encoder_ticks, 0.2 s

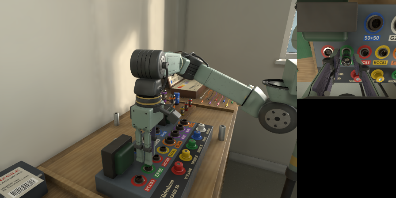R joints 9 111 -78 102 -67 96 -83, 552 341 123, 1 0 -100, 0 -100 0, 29. Torso joints 608. Base. Camera 339 728 432, 45 -83 -32, -88 -47 -1
2150,3314,1162,3213,1283,3144,1102,29,608,0,0,2048

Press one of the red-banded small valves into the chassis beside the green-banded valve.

2150,3316,1162,3211,1284,3145,1102,29,608,0,0,2048
